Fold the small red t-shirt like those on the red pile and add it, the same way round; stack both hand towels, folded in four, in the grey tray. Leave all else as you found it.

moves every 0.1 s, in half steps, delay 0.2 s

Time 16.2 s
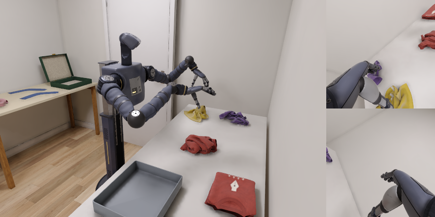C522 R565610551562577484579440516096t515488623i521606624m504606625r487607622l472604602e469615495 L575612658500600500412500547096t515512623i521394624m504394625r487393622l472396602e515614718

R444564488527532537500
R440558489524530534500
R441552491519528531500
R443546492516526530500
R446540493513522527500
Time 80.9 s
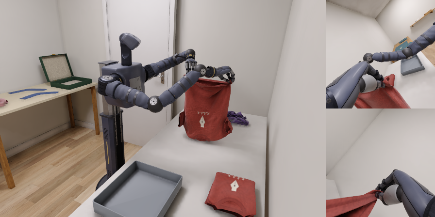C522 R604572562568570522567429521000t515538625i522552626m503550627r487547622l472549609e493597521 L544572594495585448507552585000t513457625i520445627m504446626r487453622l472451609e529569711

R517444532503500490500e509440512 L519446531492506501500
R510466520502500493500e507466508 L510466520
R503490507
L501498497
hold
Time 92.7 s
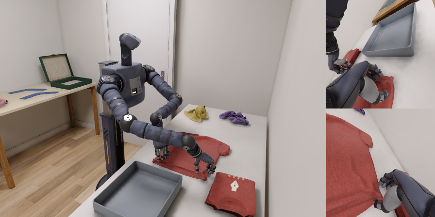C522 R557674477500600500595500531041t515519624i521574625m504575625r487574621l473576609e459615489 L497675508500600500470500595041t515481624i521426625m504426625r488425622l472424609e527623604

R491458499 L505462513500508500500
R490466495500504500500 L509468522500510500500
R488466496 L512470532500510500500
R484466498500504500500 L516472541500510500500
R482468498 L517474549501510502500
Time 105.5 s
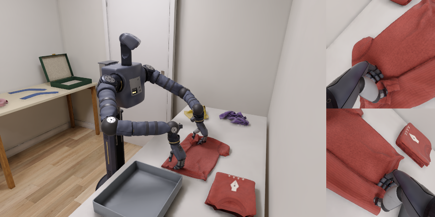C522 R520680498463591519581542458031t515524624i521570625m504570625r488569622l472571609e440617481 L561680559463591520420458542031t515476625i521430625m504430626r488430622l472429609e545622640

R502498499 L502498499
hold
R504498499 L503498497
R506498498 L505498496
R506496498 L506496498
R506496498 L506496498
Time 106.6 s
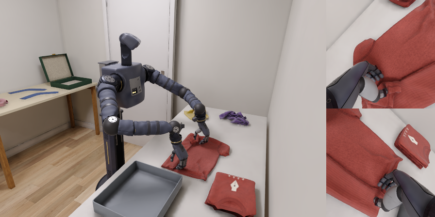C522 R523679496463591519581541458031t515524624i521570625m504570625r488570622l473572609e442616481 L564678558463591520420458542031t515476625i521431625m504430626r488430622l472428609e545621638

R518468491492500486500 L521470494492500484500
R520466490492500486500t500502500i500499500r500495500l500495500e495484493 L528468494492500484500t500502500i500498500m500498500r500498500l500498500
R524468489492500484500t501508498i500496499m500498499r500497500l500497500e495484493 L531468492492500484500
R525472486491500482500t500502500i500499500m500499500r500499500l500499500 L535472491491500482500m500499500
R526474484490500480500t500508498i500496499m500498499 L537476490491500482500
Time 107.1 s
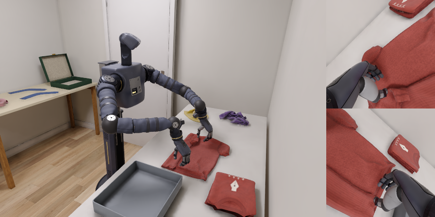C522 R528671493475596513585528456028t515526624i521568625m504569625r488567622l472569609e441613480 L571671556475596513415472544033t515477625i521429625m504429626r488429622l472427609e547618640

R530472482490500480500t501514496i499493498m500496499 L541476490489500483500
R532474483491500482500t500498500i500501500m500501500 L548476490488500481500
R536474482491500482500t499492502i500503501m500500501 L551476489490500480500
R537476479490500480500t499490503 L553478488490500480500e506486498
R533480481491500482500 L549482487492500484500
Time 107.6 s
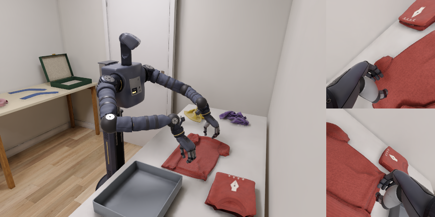C522 R537664488492600504589509455022t515530623i521566625m504568625r488568622l472570609e440612479 L583664553492600504412491546034t515478625i521429625m504429626r488428622l472426609e548616641

R519488488 L528490494495500491500
L508496499
L501500502
hold
hold
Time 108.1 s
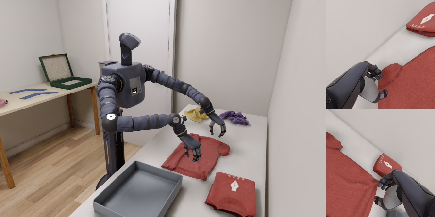C522 R542662486500600500589500454026t515526624i521567625m504567625r488568622l472570609e441612479 L590662551499600500411500546034t515478625i521429625m504429626r488428622l472426609e548614641

L468500510
L438502522
L425504529
L427504528
L428504526e498508529
L428508526e498508529
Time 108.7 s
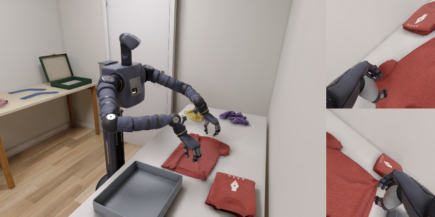C522 R542662486500600500589500454026t515526624i521567625m504567625r488568622l472570609e441612479 L578662555500600500411500546034t515478625i521429625m504429626r488428622l472426609e548617649

L431508527e496512523
L431510527e495514519
L433510526
L433512526
L427520528
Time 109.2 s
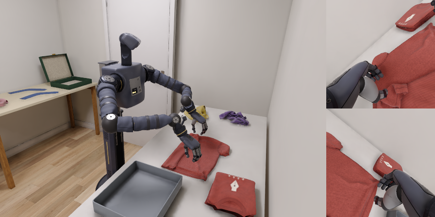C522 R542662486500600500589500454026t515526624i521567625m504567625r488568622l472570609e441612479 L559664562500600500411500546034t515478625i521429625m504429626r488428622l472426609e547621655

L425526529
L435534525
L450538520e488520507
L472540511
L491536504
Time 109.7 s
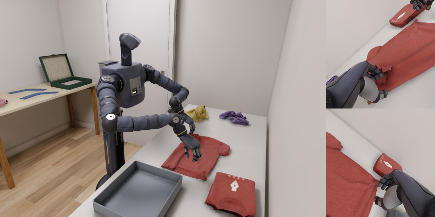C522 R542662486500600500589500454026t515526624i521567625m504567625r488568622l472570609e441612479 L541671569500600500411500546034t515478625i521429625m504429626r488428622l472426609e543627659

L500532500
L502524499
L506514498
L509504495
L517500489
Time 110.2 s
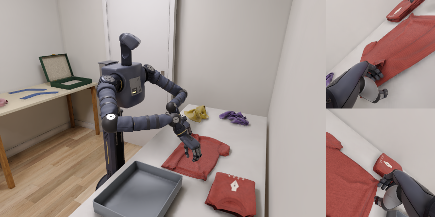C522 R542662486500600500589500454026t515526624i521567625m504567625r488568622l472570609e441612479 L539680570499600500411499546034t515478625i521429625m504429626r488428622l472426609e541630660

L527500485
L534500483
L538500481
L541498480e509486486
L543498479
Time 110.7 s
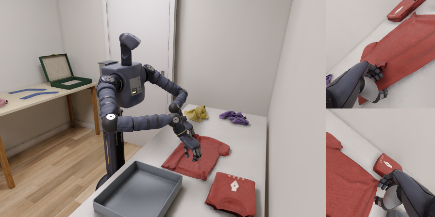C522 R542662486500600500589500454026t515526624i521567625m504567625r488568622l472570609e441612479 L545680567499600500412499547034t515478625i521429625m504429626r488428622l472426609e542629657

R500500500 L541500478
L537500479
L536500482
L537502484
L536502482
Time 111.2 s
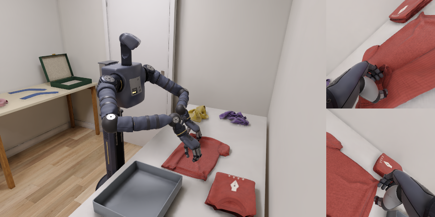C522 R542662485500600500589500454026t515526624i521567625m504567625r488568622l472570609e441612479 L556680561499600500411499546034t515478625i521429625m504429626r488428622l472426609e543627653

L536502482
L536502482e505488481
L536502482
L536502482
L538500483
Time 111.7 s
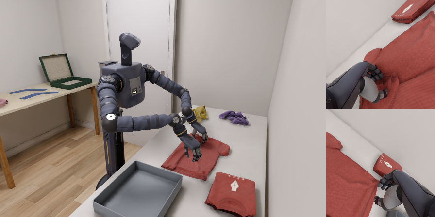C522 R542662486500600500589500454026t515526624i521567625m504567625r488568622l472570609e441612479 L566681556499600500411499547034t515478625i521429625m504429626r488428622l472426609e544625648

L538500483
L537500484
L537492486
L537480486
L539464489
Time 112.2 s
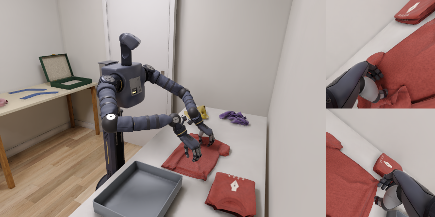C522 R542662486500600500589500454026t515526624i521567625m504567625r488568622l472570609e441612479 L576681551499600500411499547034t515478625i521429625m504429626r488428622l472426609e545623643

L539452491
L542440492
L538440494e513462490
L525460497
hold
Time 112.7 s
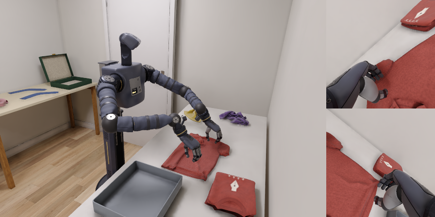C522 R542662486500600500589500454026t515526624i521567625m504567625r488568622l472570609e441612479 L587669549499600500411499546034t515478625i521429625m504429626r488428622l472426609e547616639

hold
hold
B504500500
B517500500
B532500500
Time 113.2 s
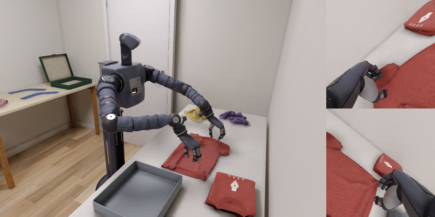C522 R543661485500600500589500454026t515526624i521567625m504567625r488568622l472570609e441612479 L589665548500600500411500546034t515478625i521429625m504429626r488428622l472426609e548615639

B542500500
B542500500
B533500500
B517500500
hold
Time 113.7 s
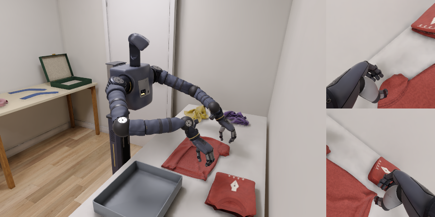C522 R561663476499600500589501454026t515526624i521567625m504567625r488568622l472570609e458612470 L607667539499600500411499546034t515478625i521429625m504429626r488428622l472426609e565615630

hold
hold
hold
hold
hold
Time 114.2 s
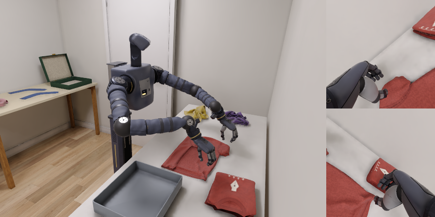C522 R558660477501600500589499454026t515526624i521567625m504567625r488568622l472570609e458612470 L605664540500600500412500547034t515478625i521429625m504429626r488428622l472426609e566614630

hold
hold
hold
R503534503501500502500 L501524497501500504500
R511570502501500504500 L506552493505500507500
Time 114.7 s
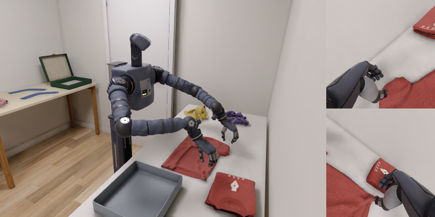C522 R560661476500600500589500454026t515526624i521567625m504567625r488568622l472570609e459612470 L606665539500600500411500547034t515478625i521429625m504429626r488428622l472426609e566615629

R511578502501500504500 L506556493505500507500
R504560500501502504500 L502544495502500506500
R499544503 L499534498501500504500
R501534502500500500500 L498528501
R500528500 L498526501
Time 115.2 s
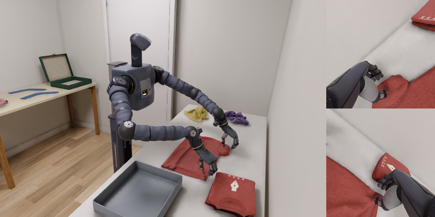C522 R562678477497600501589503454026t515526624i521567625m504567625r488568622l472570609e462619473 L607678538494600503412493546034t515478625i521429625m504429626r488428622l472426609e563619624

R500524500 L500524500
R500516500 L500516500
R500510500 L500510500
R500506500
hold
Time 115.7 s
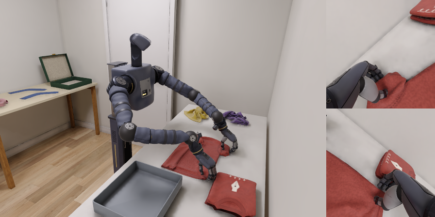C522 R562683477497600501589503454026t515526624i521567625m504567625r488568622l472570609e462621475 L607683538494600503412493546034t515478625i521429625m504429626r488428622l472426609e561621624

Rm500501500
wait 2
R498500501t500504500i500497500m500496500r500496500l500496500 L498500501t500495500i500503500m500505500r500504500l500504500
R496500501t500505500i500496500r500495500l500495500 L496502501t500494500i500504500r500505500l500505500
R496500501499500498500t500505500i500496500m500495500r500495500l500495500 L495502504499500498500i500504500m500506500r500505500l500505500
R496500501t500504500i500496500m500495500r500495500l500495500 L495500504t500495500i500504500m500506500r500505500l500505500
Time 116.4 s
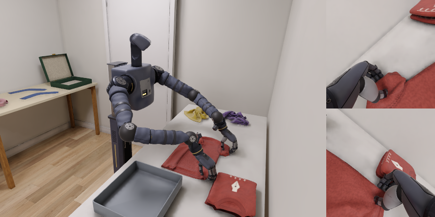C522 R562684477497600501589503454023t515528624i521566625m504566625r488566622l472568609e462621475 L607683538494600503412493546030t515476625i521430625m504431626r488430622l472428609e561621624

R496500501499500498500t500504500i500496500m500495500r500495500l500495500 L497500503499500498500t500495500i500504500m500506500r500505500l500506500
R496500501t500504500i500495500m500495500r500495500l500495500 L497502503t500496500i500504500m500506500r500505500l501506500
R496500501499500498500t500504500i500495500m500495500r500495500l500495500 L496502501t500495500i500504500m500506500r500505500l501506500
R496500501t500505500i500495500m500495500r500495500l500495500 L496500501499500498500t500495500i500504500m500506500r500505500l500506500
R497500503t500505500i500495500m500495500r500495500l500495500 L496502501t500495499i500505500m500506499r500505500l500506500
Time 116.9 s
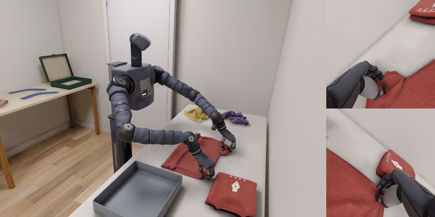C522 R560683477499600501589501454008t515535624i521558625m504557625r488557622l472559609e460622474 L605683539495600503412495546014t515468625i521437625m504441626r488439622l473438609e562622625

R497500503499500498500t500505500i500495500m500495500r500494500l500495500 L497502503t500494499i500505500m500506499r500505500l500506500
R496502501t500505500i500494500m500494500r500494500l501495500 L497502503499500498500t500495500i500505500m500506500r500505500l500506500
R496502501t500507499i500494499m500494499r500495500l501495500 L496502501t500496500i500505500m500505500r500505500l500506500
Rt500508499i500493498m500494499 L496502501t500495500i500505500m500506500r500505500l500505500
Rt500509497m500497498 Lt500494500i500506500r500505500
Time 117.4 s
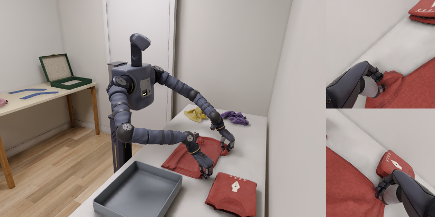C522 R560683478500600500589500454000t515538625i521554627m504552626r487549622l472552609e459622474 L605683539497600502412496546002t515463625i521443626m504449626r488446622l472447610e562622627

Rt502521492i499488496m501493497 Lt500493500i500507499r500505500
Rt503532485i498482492m501490494 Lt500497499i500508498
Rt504535483i497480491m501489494 Lt501484495i499510497m501506497
L500504500t502472489i498515494m502509495
Lt504463482i498520491m502511493
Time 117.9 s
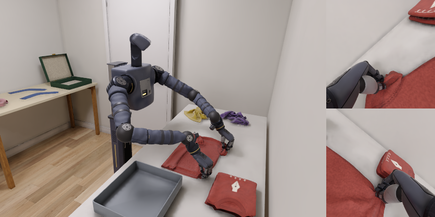C522 R559683478500600500589500454000t514541625i520553626m503550626r487547622l473549609e459622474 L604683539497600502412497546000t515463626i521447626m503451627r488453622l472451610e562622627

Rt505525486i498481491m502494497
Rt505524487
hold
hold
hold
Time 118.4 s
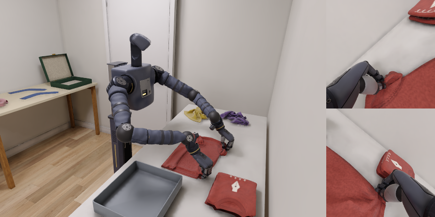C522 R559683478500600500589500454000t514550622i522551626m503546624r487547622l473549609e459622474 L604683539497600502412496546000t515461626i520446627m507450627r488453622l472451610e562622627

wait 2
R502488499
R502478499e502484493
R502476499
R502482499t505523487i497482492
R500490500t503512493i498490495m501500498r499505500l498505501
R500494500t502490501i500505500m500513501r500512501l498514501
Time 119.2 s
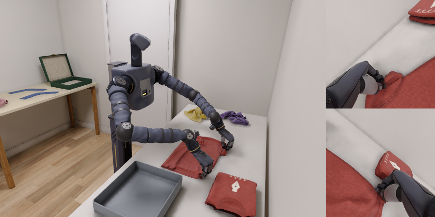C522 R559680478500600500589500454000t514550622i522551626m503546624r487547622l473549609e459619473 L604683539497600502412496546000t515461626i520446627m507450627r488453622l472451610e562622627

Rt501477502i499517500m500523502r499521500l499521501
R500498500i500515500m500518503r500515500l501516500
R498498501t500481502i499513500m501513501r501507499l501508499
R498498501i499505499r501505500l501504499
R496498501
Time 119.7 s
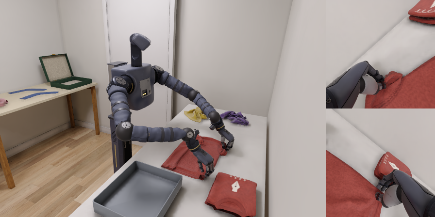C522 R559678478500600500589500454022t515530624i522567626m504566626r487567622l472570610e459619473 L604683539497600502412496546000t515461626i520446627m507450627r488453622l472451610e562622627

R497500503
R497500503
R496500501
R494500502
R494500502
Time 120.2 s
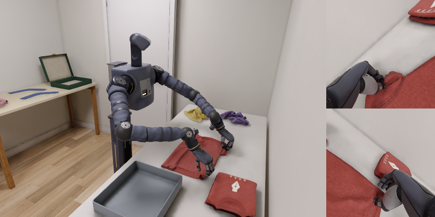C522 R558678478500600500589500454032t515524624i521570625m504570626r488570622l472572609e458619472 L604683539497600502412496546000t515461626i520446627m507450627r488453622l472451610e562622627

R496500501
hold
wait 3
R503502501
hold
R503500501
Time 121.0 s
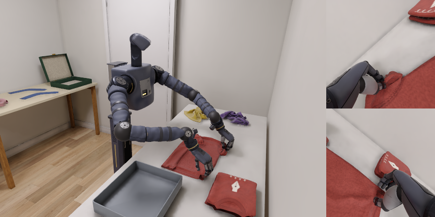C522 R557678479500600500589500454032t515523624i521570625m504570626r488570622l472572609e457619472 L604683539497600502412496546000t515461626i520446627m507450627r488453622l472451610e562622627

hold
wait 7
R500502500
R506508498499500498500
R509512495
R512516493499500498500
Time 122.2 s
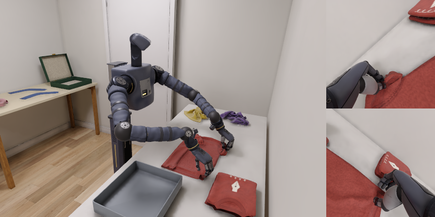C522 R558678479500600500589500454032t515523624i521570625m504570626r488570622l472572609e458619472 L604683539497600502412496546000t515461626i520446627m507450627r488453622l472451610e562622627

R512516493
R507514497
R504512499
R500512500
R500512500
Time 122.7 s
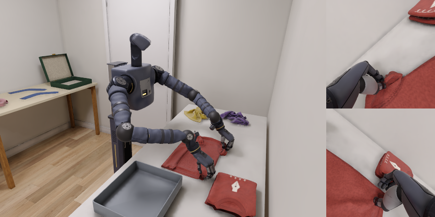C522 R560682478501600500589499454032t515523624i521570625m504570626r488570622l472572609e459621474 L604683539497600502412496546000t515461626i520446627m507450627r488453622l472451610e562622627

hold
Rt500505500i500496500m500495500r500495500l500496500
Rt500506500m500494500r500494500l500495500
R498502501t500506500i500496500m500494500r500494499l500495500
Rt500505500i500496500m500494499r500494499l500494500
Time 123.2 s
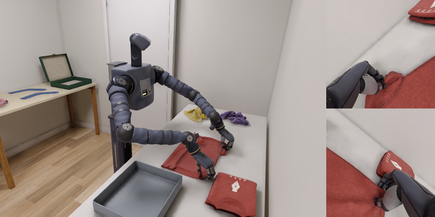C522 R560683478501600500589499454028t515525625i521568625m504567626r488568622l472570609e459622474 L604683539497600502412496546000t515461626i520446627m507450627r488453622l472451610e562622627

R498502501t500504500i500496500m500494499r500494500l500494500
R496502501t500504500i500496500m500495500l501494500
Rt500505500i500495500m500495500r500495500l501494500
R498502501t500505500i500495500m500495500r500495500l500494500
R498502501t500505500i500495500m500495500r500495500l500495500
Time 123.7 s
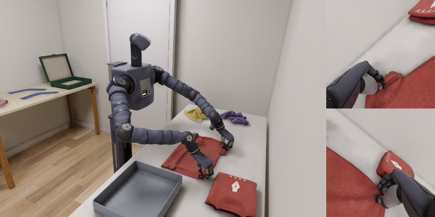C522 R559683478501600500589499454013t515532625i521562625m504559625r488559622l472561609e459622474 L604683539497600502412496546000t515461626i520446627m507450627r488453622l472451610e562622627

R498502501t500506500i500495500m500495500r500495500l500494500
R498504501t500506500i500495500m500495500r500495500l500494500
R498504501t500507500i500494500m500494500r500495500l500494500
R498504501t500508499i500494499m500494499r500495500
R498504501t499503499i500492499
